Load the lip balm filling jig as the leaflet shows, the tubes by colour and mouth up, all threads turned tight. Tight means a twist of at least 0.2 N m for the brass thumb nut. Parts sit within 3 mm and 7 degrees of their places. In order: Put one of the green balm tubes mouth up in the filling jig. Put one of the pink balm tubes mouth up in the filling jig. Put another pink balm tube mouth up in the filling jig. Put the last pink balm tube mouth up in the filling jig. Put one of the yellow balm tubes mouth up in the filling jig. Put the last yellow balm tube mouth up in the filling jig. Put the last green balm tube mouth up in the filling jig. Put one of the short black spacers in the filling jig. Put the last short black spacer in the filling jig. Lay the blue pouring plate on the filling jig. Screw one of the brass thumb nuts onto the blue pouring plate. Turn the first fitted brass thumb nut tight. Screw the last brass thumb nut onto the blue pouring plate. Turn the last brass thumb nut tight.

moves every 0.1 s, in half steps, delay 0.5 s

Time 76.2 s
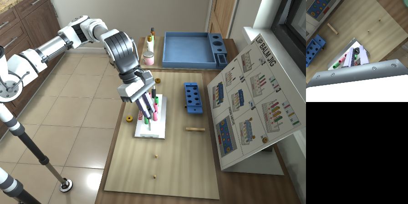C544 R497620359534590473439500420016e429589448

R499510502
R500512500
R500520498
R500530500
R500538500
R500542500
R500542498
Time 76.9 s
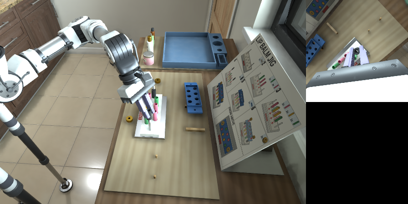C544 R497622359534590473439500420016e428589449

R498538499
R498532500
R500524500498500500500
R500516498
R500508498500500500510
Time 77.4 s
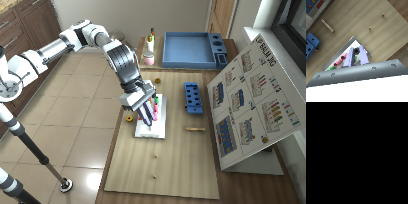C544 R497631359534590474439500420016e428593449

R500504498500500500509
hold
hold
hold
hold
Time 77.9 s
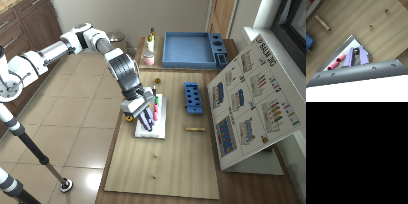C544 R497638359534590473440499420016e428597450

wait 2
R500482502
R500462502
R500442500
R502432501
R511418510500504502500e504468493
R522412523502508501500e506468490
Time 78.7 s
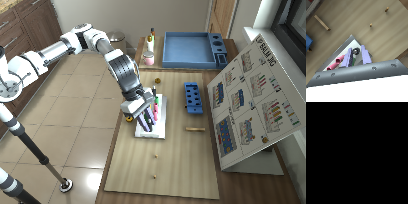C544 R497638359534590473440499420025e428597450

R539424542505518505500
R556444558508528508500
R566466568509536510500
R570482573511540510540
R570492575515542509540
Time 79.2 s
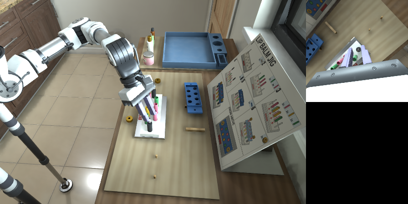C544 R497622359534590473439499421025e428590449

R571498577516544508540
R571508579516544508540
R573520579516542506540
R570534575517542504538
R565548570517544502500
